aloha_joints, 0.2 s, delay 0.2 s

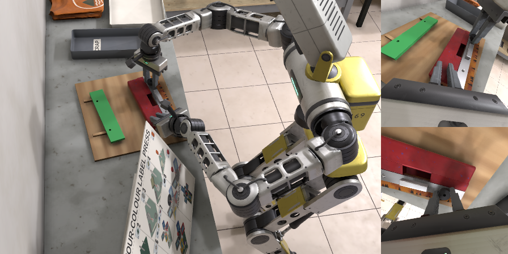R joints 73 45 -67 81 -103 99 -14, 517 -285 52, 0 0 -100, 72 -70 0, 26. L joints 70 20 -87 93 -135 33 31, 514 -114 49, 46 -71 -53, -84 -54 0, 14. Torso joints 323. Base. Camera 616 981 1314, -13 -63 -77, -99 14 5
[1.218, 0.348, -1.519, 1.630, -2.364, 0.571, 0.545, 0.13, 1.279, 0.788, -1.167, 1.407, -1.803, 1.726, -0.241, 0.24, 0.323, 0.000, 0.000, 0.000]

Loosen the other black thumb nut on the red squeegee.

[1.218, 0.342, -1.531, 1.617, -2.354, 0.578, 0.538, 0.13, 1.310, 0.792, -1.217, 1.400, -1.778, 1.704, -1.115, 0.17, 0.323, 0.000, 0.000, 0.000]
